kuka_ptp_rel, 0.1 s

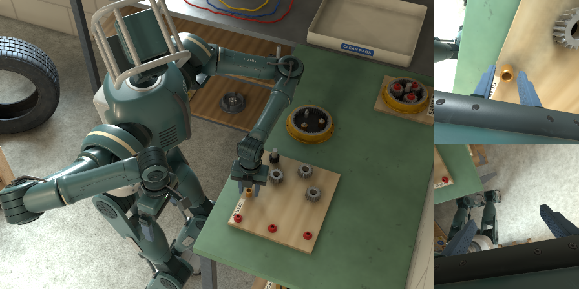R joints 18 118 16 126 -48 99 -141, 260 -325 335, 0 0 -100, 0 -100 0, 110. L joints 84 23 -101 115 -101 80 15, 342 38 36, -1 1 -100, 98 20 0, 38. Torso joints 410. Base. Camera 730 -944 1500, -29 58 -76, 90 43 -2

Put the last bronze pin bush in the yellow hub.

L: PTP_REL {A1 -0.01, A2 -0.01, A3 0.00, A4 -0.10, A5 0.03, A6 0.00, A7 -0.09}
L: GRIP(10.4)
